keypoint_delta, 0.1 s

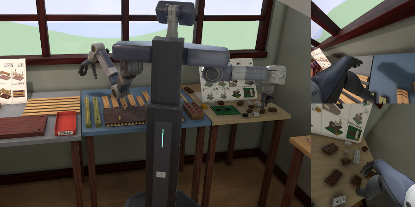R 715 754 1771, 0 100 0, 49 1 87, 45, tips 15 17 125, 24 77 125, 6 77 125, -10 40 66, -21 39 60. L -423 637 1937, 0 100 0, 78 0 -63, 96, tips 15 12 123, 21 -106 124, 4 -106 125, -13 -107 122, -28 -104 102. Base. Camera 804, 1 39 92, 100 -3 0

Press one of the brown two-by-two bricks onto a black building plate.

R500500500498500496502500504t500499500i500500500m500501500r500500500l500500500 L500500500500500500500500500 B500500500
